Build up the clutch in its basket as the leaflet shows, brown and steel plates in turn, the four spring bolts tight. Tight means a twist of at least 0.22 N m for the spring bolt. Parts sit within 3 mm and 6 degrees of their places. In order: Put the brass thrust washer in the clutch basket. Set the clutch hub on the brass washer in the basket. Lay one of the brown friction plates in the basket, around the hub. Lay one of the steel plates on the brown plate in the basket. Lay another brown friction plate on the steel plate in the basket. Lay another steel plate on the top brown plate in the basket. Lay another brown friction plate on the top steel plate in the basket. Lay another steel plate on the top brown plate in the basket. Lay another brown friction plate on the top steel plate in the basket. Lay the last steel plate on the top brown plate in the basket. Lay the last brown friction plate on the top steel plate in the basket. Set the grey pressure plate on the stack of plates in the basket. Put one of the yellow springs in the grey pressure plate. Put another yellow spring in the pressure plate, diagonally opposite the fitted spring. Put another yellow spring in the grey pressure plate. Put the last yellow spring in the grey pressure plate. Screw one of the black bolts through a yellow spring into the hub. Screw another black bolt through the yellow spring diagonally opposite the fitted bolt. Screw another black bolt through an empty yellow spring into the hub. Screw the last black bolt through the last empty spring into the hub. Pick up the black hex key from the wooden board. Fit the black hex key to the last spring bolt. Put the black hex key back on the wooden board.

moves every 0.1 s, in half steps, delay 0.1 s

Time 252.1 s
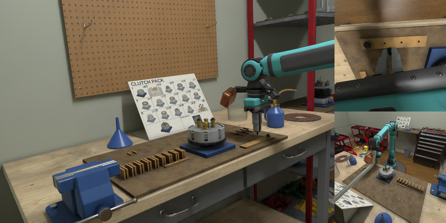C511 R575572510501600500442501419009

R387422461499362502500
R387422461499360502500
R387422461499360502500
R384426461498360499500
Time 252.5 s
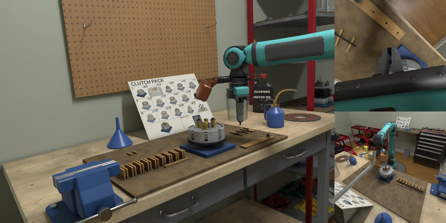C511 R556560504500600501516501401009

R384432461498360499500
R386452462498360499500
R393476465497368501500
R416504471499394502500
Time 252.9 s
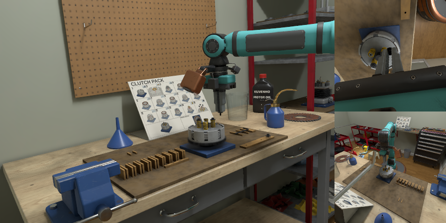C511 R539550499500600501576500435009

R441520480499426502500
R469518489499460502500
R487510494500482500500
hold
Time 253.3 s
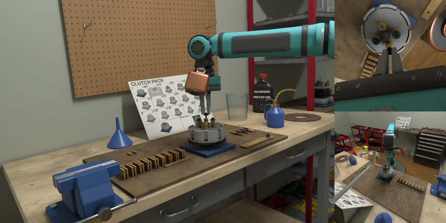C511 R527552495500600500598500480009

R503498499500498500500
hold
hold
hold
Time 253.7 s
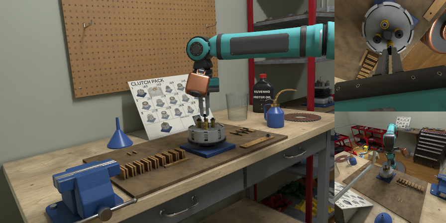C511 R527553495500600500598500483009

hold
hold
hold
hold
R504498501
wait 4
R504500501
R504506501
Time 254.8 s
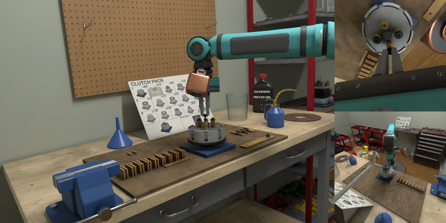C511 R527553495500600500598500483009

R504508501
R502510501
R502510501
R503512499
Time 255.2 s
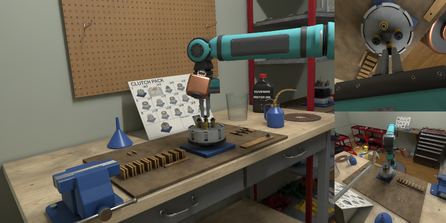C511 R527554495500600500598500483009

R503512499
R503496499
hold
hold
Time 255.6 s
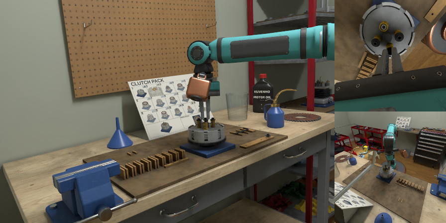C511 R527556495500600500598500483009

hold
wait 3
R504498498
hold
R506498499
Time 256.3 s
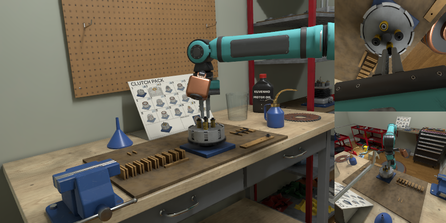C511 R527555495500600500598500483009

R506498502
R505498503
R502500504
R501500503500502500500
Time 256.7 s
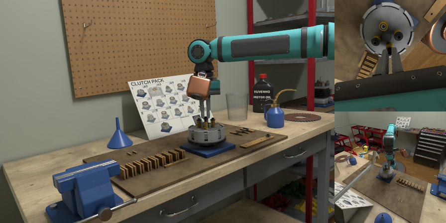C511 R527555495500600500598500483009

R499500502
R498500499
R499498497
R501498496
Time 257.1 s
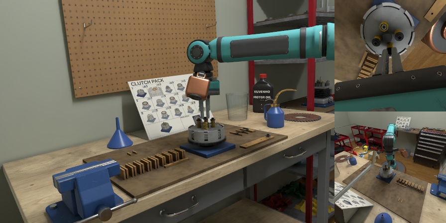C511 R527555496500600500598500482009

R503498495
R504500498
R504502501
hold
